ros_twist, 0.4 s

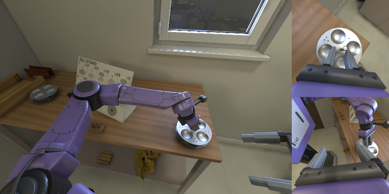R 364 -141 1091, -5 83 -56, 98 14 12, 94. L 550 -7 915, 35 -36 -86, -72 -69 0, 30. Base. Head 27 41. Camera 126 37 1413, 67 34 -66, 45 -89 0

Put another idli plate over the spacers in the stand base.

right_twist: {linear: {x: 0.000, y: 0.000, z: 0.000}, angular: {x: 0.00, y: 0.00, z: 0.00}}
right_gripper: {position: 0.094}
left_twist: {linear: {x: -0.063, y: 0.186, z: 0.048}, angular: {x: 0.07, y: 0.00, z: 0.04}}
left_gripper: {position: 0.030}
cmd_vel: {linear: {x: 0.000, y: 0.000}, angular: {z: 0.000}}
head: {pan: 0.00, tilt: 0.00}
